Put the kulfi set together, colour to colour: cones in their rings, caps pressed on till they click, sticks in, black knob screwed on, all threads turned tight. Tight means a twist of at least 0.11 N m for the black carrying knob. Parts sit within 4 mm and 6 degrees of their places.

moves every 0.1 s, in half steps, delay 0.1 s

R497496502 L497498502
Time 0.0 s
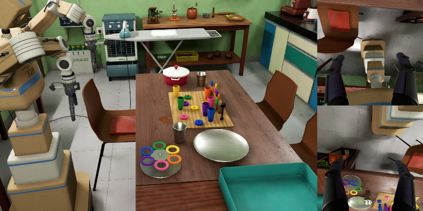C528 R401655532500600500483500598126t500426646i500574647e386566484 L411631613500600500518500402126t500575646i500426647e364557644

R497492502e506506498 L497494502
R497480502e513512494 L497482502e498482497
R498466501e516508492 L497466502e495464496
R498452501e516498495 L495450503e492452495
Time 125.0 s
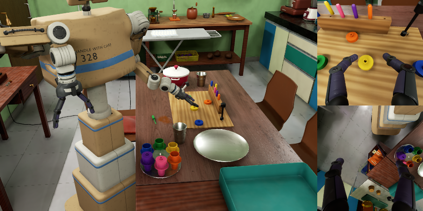C528 R421629471500600500574500567126t500426646i500574647e372551454 L555703635577561516520500402061t500540646i500462647e457637651

hold
hold
hold
hold
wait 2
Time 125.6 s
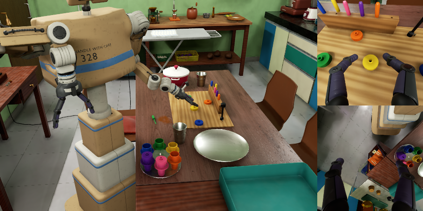C528 R421629471500600500574500567126t500426646i500574647e372551454 L554704638577562518524500403061t500540646i500462647e456637651

L497498499
hold
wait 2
L498510501
L498522501
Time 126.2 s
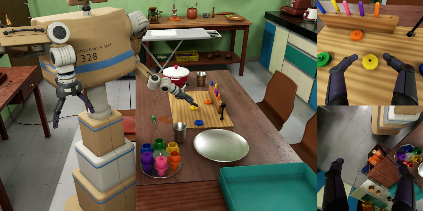C528 R421629471500600500574500567126t500426646i500574647e372551454 L554704638577562518524500403061t500540646i500462647e456637651

L498532501
L498536501
L497534499
L497526502t500495500i500505499
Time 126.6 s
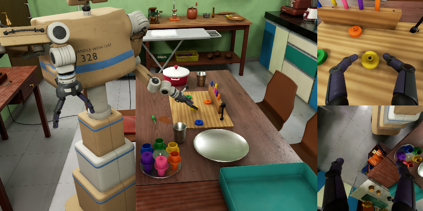C528 R421629471500600500574500567126t500426646i500574647e372551454 L554710638577561518524500403061t500540646i500462647e458639648

L498514501
Lt500495500i500505500
Lt500495500i500505500
L498502501t500495500
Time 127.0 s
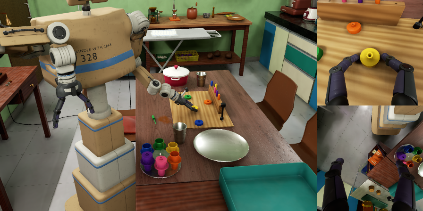C528 R421629471500600500574500567126t500426646i500574647e372551454 L554714638577561519524500403055t500536646i500464646e459640646

Lt500495500i500505500
Lt500495500i500505500
Lt500495500i500505500
Lt500495500i500501500
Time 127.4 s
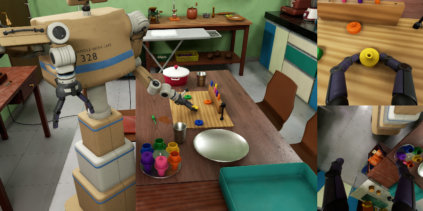C528 R421629471500600500574500567126t500426646i500574647e372551454 L554714638577561519524500403049t500531646i500465647e459640646

Lt500496499i500508499
Lt500491498i500516497
Lt500487496i500523494
hold
L498500501t500486496i500521495
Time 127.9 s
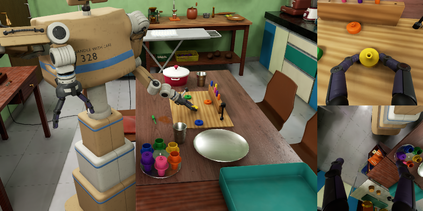C528 R421629471500600500574500567126t500426646i500574647e372551454 L554714638577561518524500403045t500529646i500467646e459640646

L498488497e502498506
L500474488
L504462469500504500500
L503460450500510500500
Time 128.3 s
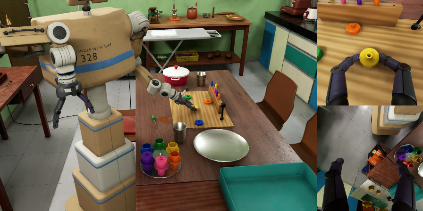C528 R421629471500600500574500567126t500426646i500574647e372551454 L554712636577562518524500403044t500529646i500468646e459639647

L505464442500522500500
L507470441500532500500
L507470431499536498500
L507470419499536498500e521492522
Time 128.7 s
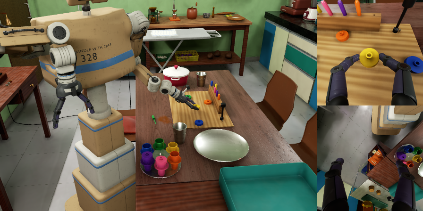C528 R421629471500600500574500567126t500426646i500574647e372551454 L555705625578562508510500401044t500529646i500468646e458638649

L505468409500536500500
L500466405500538500500
L496464398500538500500
L489466399500538500500
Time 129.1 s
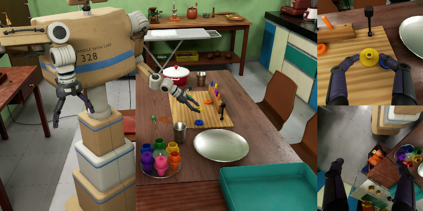C528 R421629471500600500574500567126t500426646i500574647e372551454 L556699606578562488485500401044t500529646i500468646e463638652

L488466401497536499500
L483468401497536499500
L481468400500536500500
L476470404500534500500e537508490
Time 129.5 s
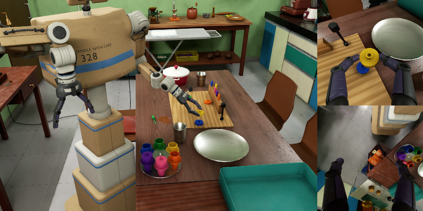C528 R421629471500600500574500567126t500426646i500574647e372551454 L554692585572561468460500408044t500529646i500468646e468639651

L469470401498536501500
L467472405498536501500
L463472403499536498500
L458476406499536498500
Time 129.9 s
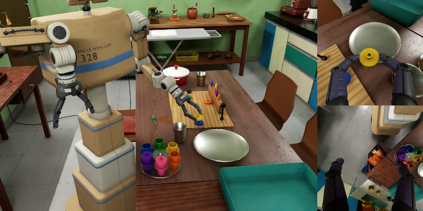C528 R421629471500600500574500567126t500426646i500574647e372551454 L548687564562562452439500421044t500529646i500468646e475641648

L453482406498536501500
L449490407498536501500
L444498410498536501500
L441502412500536500500e530510459
